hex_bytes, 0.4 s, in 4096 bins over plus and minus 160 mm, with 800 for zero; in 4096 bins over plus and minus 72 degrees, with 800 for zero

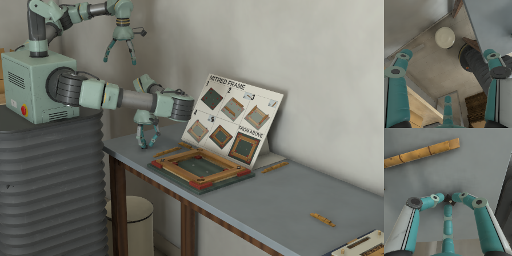R -180 793 2134, 0 100 0, -100 0 -2, 20, tips 0 -18 146, 15 9 146, -15 9 147. L -299 525 2488, 0 100 0, 61 0 -79, 142, tips 0 82 147, 71 -41 147, -71 -41 147. Base. Camera 816, 0 32 95, 100 -1 0

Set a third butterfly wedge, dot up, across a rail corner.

7FD7FD81A800800800DF18008137FA7EF7F87FA81A7F87FA800800800800800800000800800800800800800800800800800800800
